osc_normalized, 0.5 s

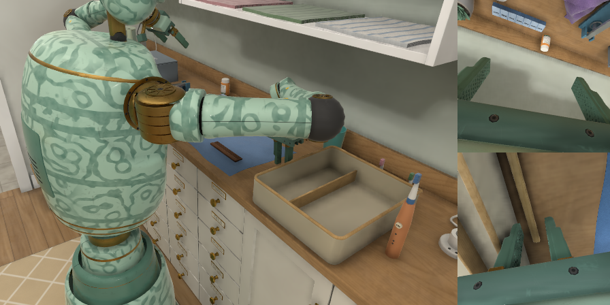R 475 -217 58, 0 -10 -100, -3 99 -10, 30. L 416 332 311, 70 14 -70, -21 98 0, 110. Base. Camera -200 -851 600, 52 70 -49, 81 -58 3

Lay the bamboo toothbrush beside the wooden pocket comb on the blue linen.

[0.002, -0.017, -0.153, 0.000, 0.000, 0.000, 0.45, 0.000, 0.000, 0.000, 0.000, 0.000, 0.000, -1.00, 0.000, 0.000, 0.000]
